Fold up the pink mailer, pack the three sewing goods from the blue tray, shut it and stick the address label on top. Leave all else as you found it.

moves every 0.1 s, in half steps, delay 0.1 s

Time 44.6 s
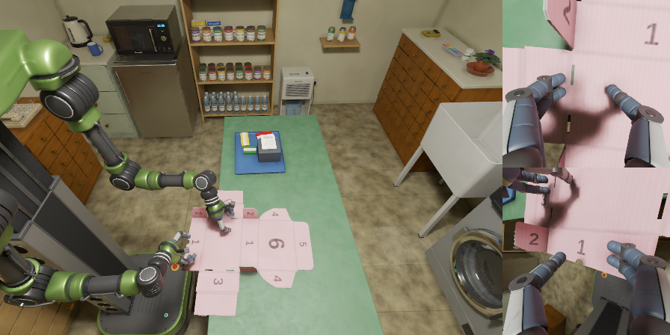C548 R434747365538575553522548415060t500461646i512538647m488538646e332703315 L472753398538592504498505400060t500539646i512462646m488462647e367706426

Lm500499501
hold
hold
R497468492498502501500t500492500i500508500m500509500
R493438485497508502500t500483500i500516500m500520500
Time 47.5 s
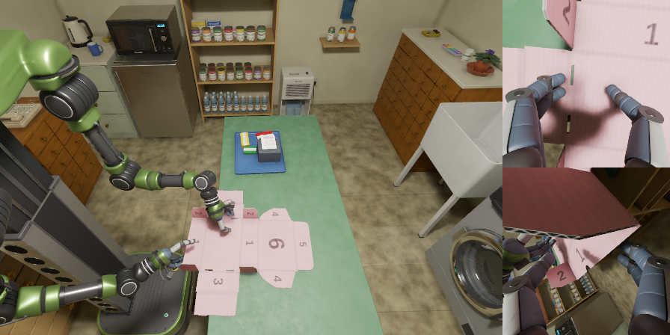C548 R433755363565555552457583466094t500444646i512555647m488555647e319697301 L472753397538592504498505400060t500539645i512462646m488462647e367706426

R515454509487500517500
R511454510484498520500
R510464508484500520500
R513472509486500518500 Lt500505501
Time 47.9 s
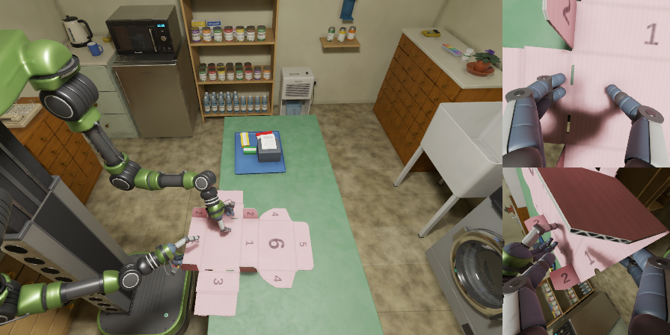C548 R435749365559565548450576459095t500444646i512557647m488555647e319696300 L472753397538592504498505400060t500539645i512462646m488462647e367706426

R514476508487502517500i500497500 Lm500499501
R515480509486500516500
R516484507486500516500i500494500
R516488507486500516500i500492501
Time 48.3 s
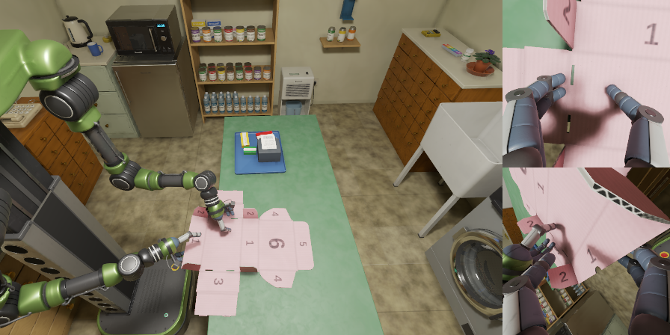C548 R437745366553574542443568454096t500444646i512560646m488555647e321697299 L472753397538592504498505400060t500539646i512462646m488462647e367706426

R517490504487500517500i500491501
R519492504483500522500i500490501
R527492505478502528500i500489502
R532496506472502534500
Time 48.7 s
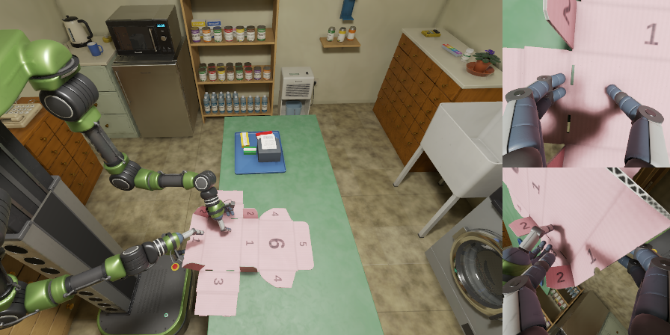C548 R439743367545582536436558449096t500444646i512559645m488555647e327700301 L472753397538592504498505400060t500539646i512462646m488462647e367706426

R536498505471502537500i500489502
R535502504470502538500i500489502
R535506504471502537500i500488502
R534510502471500537500i500488502 Lt500505501
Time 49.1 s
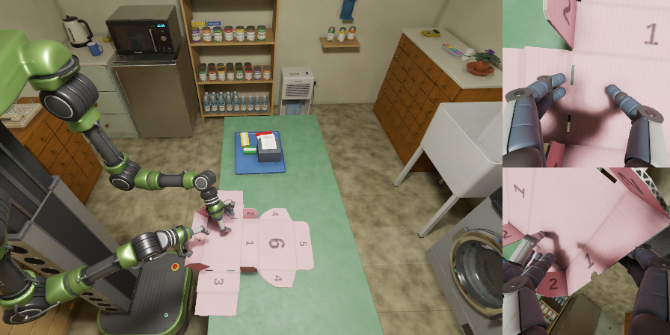C548 R444743367525595520425532442095t500444646i512557646m488555647e341704308 L472753397538592504498505400060t500539646i512462646m488462646e367706426

R533514500471498537500i500488502
R531516500471498537500i500488502
R528520499471498537500i500488502
R524524497471498537500i500488502
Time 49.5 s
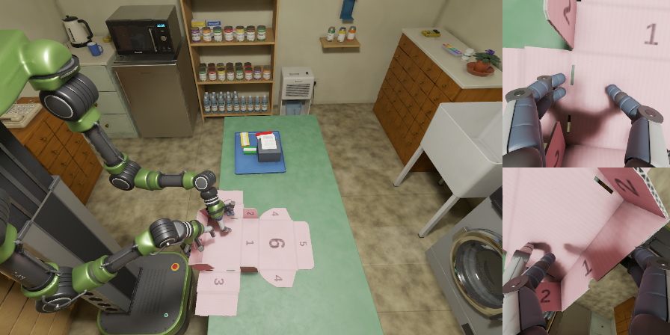C548 R448745367505600503421506439094t500444646i512555646m488555647e357706316 L472753398539592504498505400060t500539646i512462646m488462646e367706426

R521526496471498537500 Lm500498502
R517528497476496534500i500490501
R512530500481496526500
R508532502485496521500 Lm500497501
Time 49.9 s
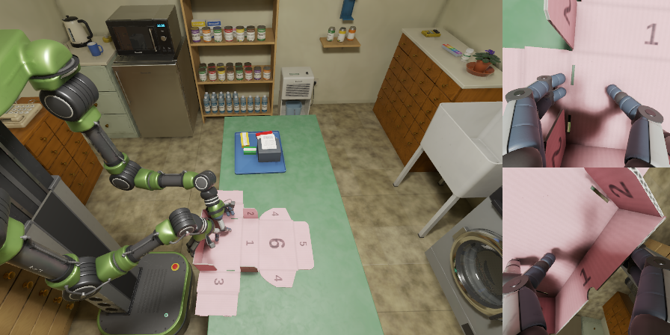C548 R450748366487599490422484440092t500444646i512552647m488555647e370706323 L472753398538592504498505400060t500540646i512462646m488463647e366706426

R507534503487498520500i500494501 L498522501
R507526503491498515500i500495501 L504502510
R503520501i500497501 L510474520
Rt500497500 L514466522t500503500m500496501
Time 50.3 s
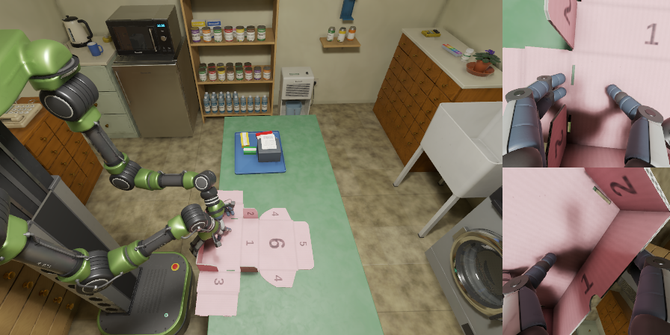C548 R452751366480597484424474441088t500447645i512551647m488555647e375705325 L472753398538593504498505400063t500542646i512462646m488462647e367706426

Rt500495500i500498500 L511468514t500499499i500502500m500501500
Rt500494500i500498500 Lt500490498i500507499m500509498
Rt500493500i500499500 Lt500497499i500499500m500502499
Rt500492500i500499500 Lt500498500i500498500
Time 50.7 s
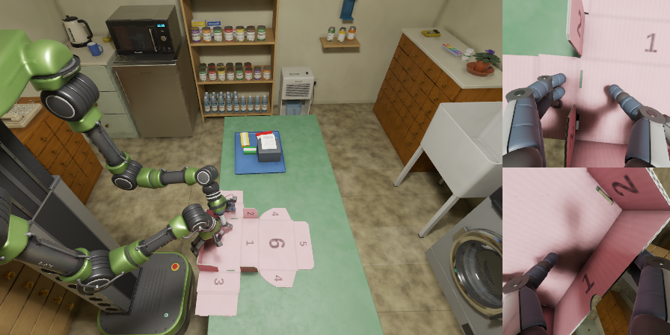C548 R452751367480597484424475441088t500448645i512552647m488555647e375705325 L474749401538593504498506400057t500539645i512465646m488464647e368706426

Rt500491500i500499500
Rt500490500i500499500
Rt500489499i500499500
Ri500499500 L503502498
Rt500488499i500500501
